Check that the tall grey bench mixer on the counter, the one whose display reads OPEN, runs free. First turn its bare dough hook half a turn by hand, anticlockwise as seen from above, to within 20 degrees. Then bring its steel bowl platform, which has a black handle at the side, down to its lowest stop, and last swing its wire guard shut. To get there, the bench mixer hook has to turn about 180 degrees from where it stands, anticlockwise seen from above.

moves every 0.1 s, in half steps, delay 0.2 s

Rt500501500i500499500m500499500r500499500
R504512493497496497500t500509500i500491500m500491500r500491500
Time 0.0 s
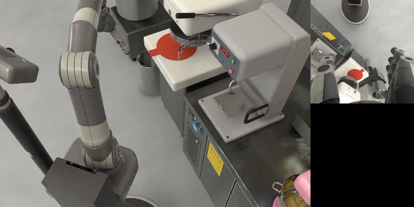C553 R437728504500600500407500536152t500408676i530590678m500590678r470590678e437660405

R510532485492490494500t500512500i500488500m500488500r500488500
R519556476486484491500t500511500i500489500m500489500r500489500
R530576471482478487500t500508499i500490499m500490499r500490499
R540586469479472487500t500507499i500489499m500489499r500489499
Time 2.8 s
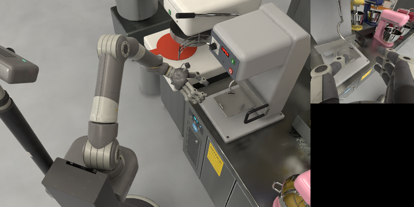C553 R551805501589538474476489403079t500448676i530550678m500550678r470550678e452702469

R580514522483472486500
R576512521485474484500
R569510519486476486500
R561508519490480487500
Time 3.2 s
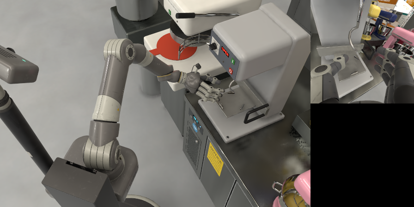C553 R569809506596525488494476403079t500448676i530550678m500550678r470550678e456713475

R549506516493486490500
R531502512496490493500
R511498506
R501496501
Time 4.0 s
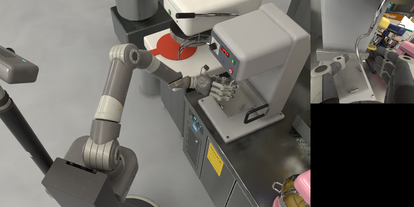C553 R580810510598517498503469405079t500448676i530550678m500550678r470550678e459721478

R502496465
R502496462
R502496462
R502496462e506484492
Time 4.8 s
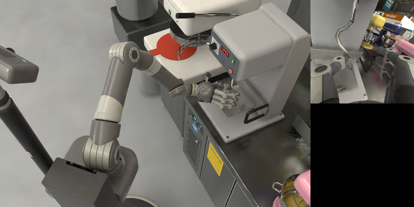C553 R581809496598518498504469405080t500447676i530550678m500550678r470550678e459717476

R534500486
R535500496
R532500505
R527500510
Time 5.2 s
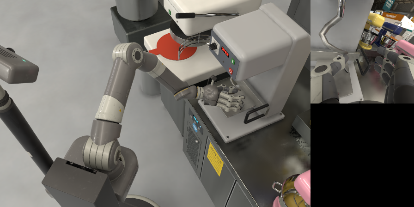C553 R588809492598518498504469405080t500447676i530550678m500550678r470550678e463717475

R518500513
R513498513
R507498510
hold
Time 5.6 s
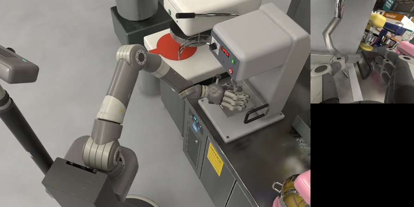C553 R593809494598518498504469405080t500447676i530550678m500550678r470550678e466720475

R500500500
hold
Rt500501500i500499500m500499500r500499500
R496504490t500509500i500491500m500491500r500491500
R490508476t500512500i500488500m500488500r500488500
R496510462t500512500i500488500m500488500r500488500e507496496
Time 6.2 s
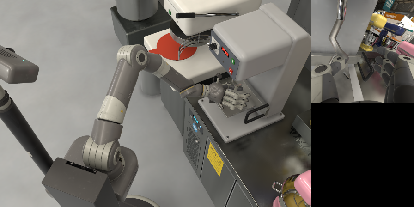C553 R594809495598517498504469405080t500447676i530550678m500550678r470550678e467720475

R511510451500502500500t500512500i500488500m500488500r500488500
R530510445t500501500i500499500m500499500r500499500
R545510445500504500500t500508498i500496499m500496499r500496499
R550508445500504500500t500505500i500496500m500496500r500496500
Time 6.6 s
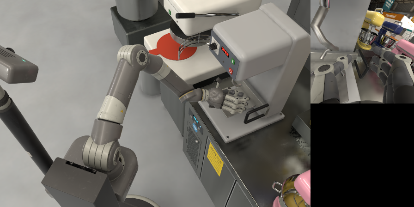C553 R594811487598517498503469405055t500459676i530538678m500538678r470538678e468720474

R552508447500504500500
R546506452500504500500t500504500i500496500m500496500r500496500
R536504462t500509498i500496499m500496499r500496499e531504486
R520502478500502500500t500502500i500499500m500499500r500499500
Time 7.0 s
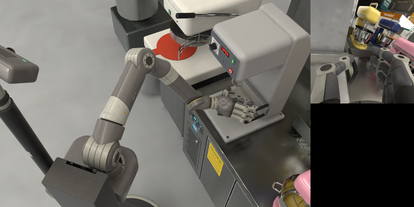C553 R605813474598517494500469405044t500465676i530532678m500532678r470532678e477724472

R507500490t500507498i500496499m500496499r500496499
Rt500497501i500500501m500500501r500500501
hold
hold
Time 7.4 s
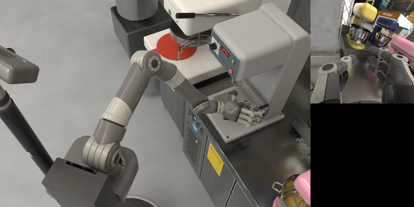C553 R609814470598517493499469405036t500471675i530529677m500529677r470529677e480724471

R500512500
R500532500
R500546500
R500548500
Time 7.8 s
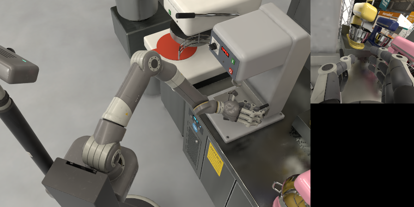C553 R609815470598517493499469405040t500468676i530530678m500530678r470530678e481727472

R499562499
R500576500e515554507
R499578499t500496501
R500574497t500494502
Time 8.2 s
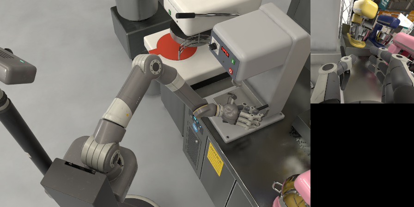C553 R609823470598517494498473404037t500471675i530530678m500530678r470530678e483733472

R500568497t500493502
R500560497t500493502
R499554499t500492502
R499550499
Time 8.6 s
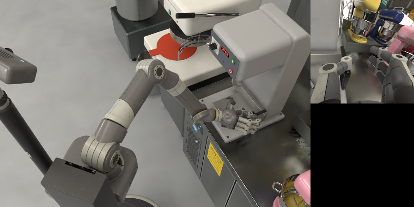C553 R609833470598517494499473404037t500470675i530530678m500530678r470530678e485741473

R499544499t500492501
R500528500
Rt500492501
R500522500
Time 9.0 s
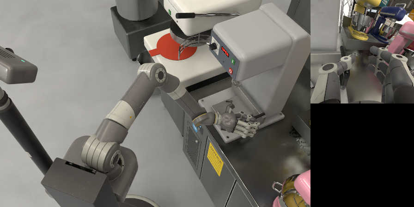C553 R609838470598517494499473404038t500469676i530530678m500530678r470530678e486745474

Rt500495501i500498500m500498500r500498500
R500504500t500508501i500490500m500490500r500490500
R499478501t500511500i500487499m500487499r500487499e496476499
R474458505497500500500t500513500i500487500m500487500r500487500e479456504
R439448509506498497500t500507500i500494500m500494500r500494500e452444514
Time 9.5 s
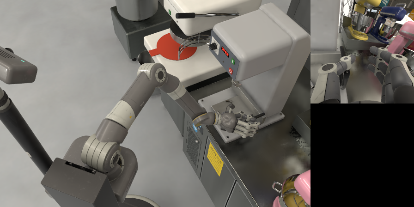C553 R609838470598518494499472404037t500468676i530528679m500528679r470528679e485744474

R408460520510496499500t500506500i500495500m500495500r500495500e439448518
R399474528513498499500t500503499i500498499m500498499r500498499e438454516
R401482536514498497500t500507497i500496498m500496498r500496498e440462513
R403480544516498499500t500503499i500498500m500498500r500498500
